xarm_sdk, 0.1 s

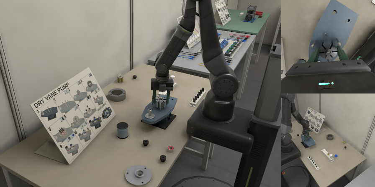R 345 49 117, 0 1 -100, -87 -50 0, 58. Base. Camera -133 1116 799, 43 -76 -48, -87 -50 1
arm.set_servo_cartesian([344.6, 49.2, 116.8, -179.9, 0.3, -60.0])
arm.set_gripper_position(445)
base.move(0.0, 0.0, 0.0)

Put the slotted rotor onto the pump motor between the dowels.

arm.set_servo_cartesian([344.8, 49.4, 112.8, -179.9, 0.4, -60.0])
arm.set_gripper_position(358)
base.move(0.1, 0.1, 0.0)
